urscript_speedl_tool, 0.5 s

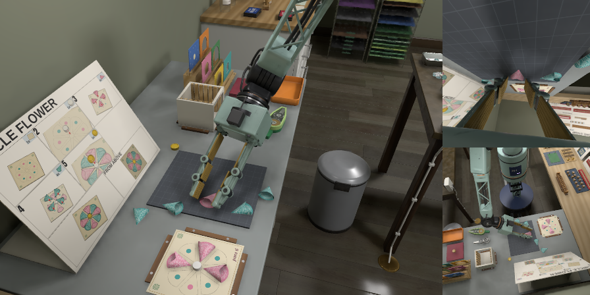R -27 631 618, -43 57 -70, 85 0 -53, 50. Camera 666, 0 62 78, 100 -1 0

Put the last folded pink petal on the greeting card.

speedl(in_tool([0.000, 0.000, 0.000, 0.00, 0.00, 0.00]), a=5)
rq_move(207)
